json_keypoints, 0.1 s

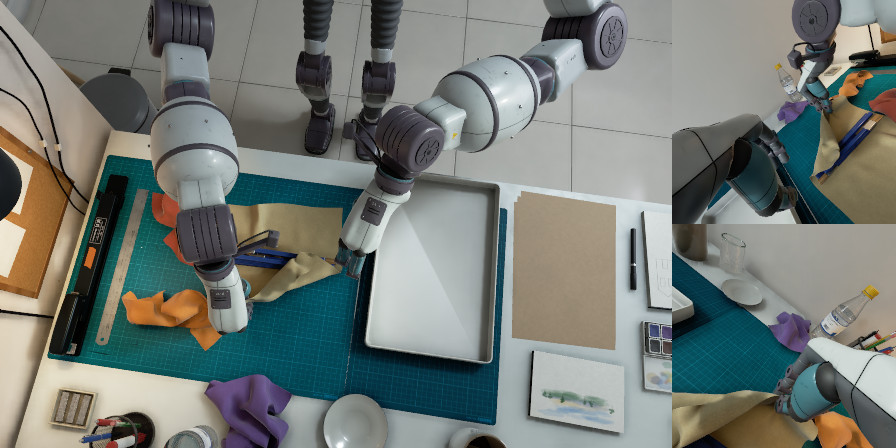R 816 -115 54, -17 -2 -99, 98 10 -17, 0, tips 21 47 154, 32 63 155, 5 60 154. L 687 92 129, 10 -2 -99, -96 26 -10, 40, tips 21 -28 153, 30 -88 154, 6 -89 155. Base. Camera 924 78 1038, -29 -3 -96, -14 99 1
{"right": {"points": [836.2, -112.1, 171.8, 806.1, -115.7, 55.3, 825.7, -113.7, 51.9], "thumb": [21.1, 47.5, 154.2], "index": [32.3, 63.1, 155.2], "middle": [4.5, 60.4, 154.5]}, "left": {"points": [675.2, 95.1, 248.6, 658.1, 100.1, 126.2, 716.1, 84.2, 132.4], "thumb": [21.1, -27.6, 153.2], "index": [30.1, -88.4, 154.4], "middle": [5.7, -88.5, 154.5]}, "base": [0.0, 0.0, 0.000]}

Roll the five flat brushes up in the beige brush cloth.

{"right": {"points": [836.1, -112.2, 171.9, 806.0, -115.8, 55.3, 825.6, -113.8, 51.9], "thumb": [24.6, 79.6, 140.8], "index": [28.0, 41.3, 146.0], "middle": [6.4, 51.2, 149.6]}, "left": {"points": [675.2, 95.0, 248.5, 658.0, 100.1, 126.0, 716.3, 84.1, 132.2], "thumb": [21.2, -27.3, 153.3], "index": [30.2, -88.2, 154.4], "middle": [5.7, -88.2, 154.5]}, "base": [0.1, 0.1, 0.000]}
